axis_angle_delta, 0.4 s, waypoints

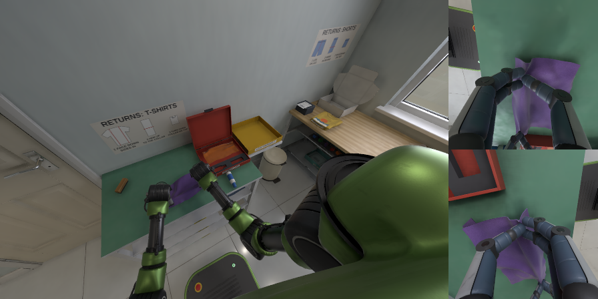R 551 -102 826, 0 0 -100, -100 5 0, 0, tips 0 -5 143, 12 7 146, -12 4 145. L 525 91 826, 0 0 -100, 100 9 0, 0, tips 0 6 143, 12 -6 145, -12 -7 144. Base. Camera 104 -34 1615, 60 -29 -75, -43 -90 0

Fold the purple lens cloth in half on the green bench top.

right position: -0.7 0.2 6.0; thumb: 0.0 0.5 -0.2; index: 0.0 -0.5 -0.2; middle: 0.0 -0.3 -0.1
left position: 0.0 0.1 5.9; gripper: 0.1; thumb: 0.0 -0.4 -0.1; index: 0.0 0.5 -0.2; middle: 0.0 0.3 -0.1
base: 0.0 0.0 0.0
